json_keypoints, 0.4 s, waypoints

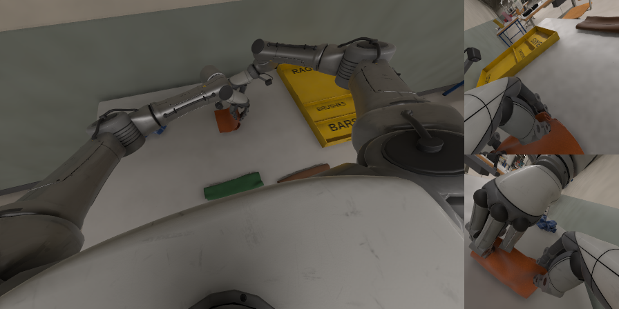R 673 -210 877, 2 21 -98, 9 97 22, 0, tips 18 45 133, 26 60 135, 7 58 135, -11 46 60. L 562 -200 876, 0 6 -100, 9 99 6, 0, tips 17 -41 133, 26 -58 135, 6 -58 135, -11 -46 61. Base. Camera 116 -22 1462, 41 -13 -90, -31 -95 0
{"right": {"points": [670.0, -235.5, 994.5, 671.7, -219.4, 875.1, 673.4, -200.0, 879.5], "thumb": [17.7, 44.6, 132.8], "index": [25.7, 59.7, 135.0], "middle": [6.7, 57.7, 134.8], "ring": [-10.9, 46.5, 60.3]}, "left": {"points": [562.6, -206.5, 996.0, 563.3, -189.6, 876.8, 561.6, -209.6, 875.7], "thumb": [17.1, -41.2, 133.4], "index": [26.2, -57.6, 135.3], "middle": [6.3, -57.5, 134.8], "ring": [-10.7, -46.5, 60.7]}, "base": [0.0, 0.0, 0.000]}

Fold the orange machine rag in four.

{"right": {"points": [666.6, -272.4, 970.0, 668.8, -247.3, 852.2, 670.6, -228.2, 858.0], "thumb": [18.8, 57.0, 128.7], "index": [23.9, 51.5, 132.0], "middle": [5.7, 51.6, 131.3], "ring": [-10.9, 46.3, 60.4]}, "left": {"points": [558.4, -236.5, 974.1, 559.6, -217.6, 855.2, 557.9, -237.5, 853.7], "thumb": [18.1, -55.1, 128.1], "index": [24.1, -49.3, 132.1], "middle": [5.8, -49.6, 130.8], "ring": [-10.7, -45.8, 60.7]}, "base": [0.0, 0.1, 0.000]}
